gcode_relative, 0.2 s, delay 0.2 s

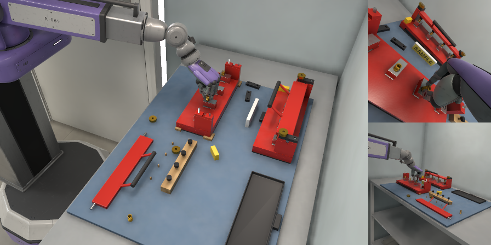R 692 204 86, 1 -9 -100, 100 5 1, 0, tips 16 39 122, 16 61 122, 7 33 75, -8 29 69, -17 31 61. Base. Camera 1029 -627 820, -33 64 -69, 89 46 0

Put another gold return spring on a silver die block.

G91 G1 X0.1 Y0.9 Z-2.2 A-5.4 B-0.2 C0.0 S0.2
